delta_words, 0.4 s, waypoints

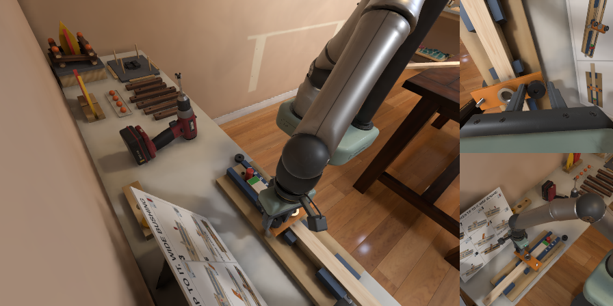R 149 495 268, 0 100 0, -91 -1 -41, 41. Base. Camera 588, 6 71 70, 100 -8 0

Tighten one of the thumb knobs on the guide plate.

R right 0 ccw 50 B500500500
